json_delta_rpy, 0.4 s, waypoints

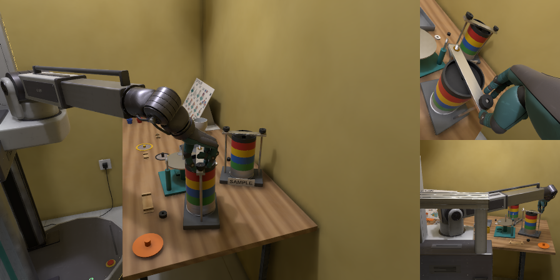R 483 -667 1014, 0 0 -100, 99 12 0, 32, tips 14 25 121, 25 72 123, 6 72 123, -8 29 71, -17 30 61. Base. Camera 204 -1240 1376, 43 80 -40, 88 -47 0

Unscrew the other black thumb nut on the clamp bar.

{"arm": {"position": {"x": -1.7, "y": 1.4, "z": 0.1}, "rotation": {"roll": -0.1, "pitch": 0.2, "yaw": -45.5}, "thumb": {"thumb_x": 0.8, "thumb_y": -0.2, "thumb_z": 0.5}, "index": {"index_x": -1.0, "index_y": -0.2, "index_z": 0.0}, "ring": {"ring_x": -0.4, "ring_y": 2.3, "ring_z": 6.1}, "little": {"little_x": -1.0, "little_y": 1.0, "little_z": 6.7}}}
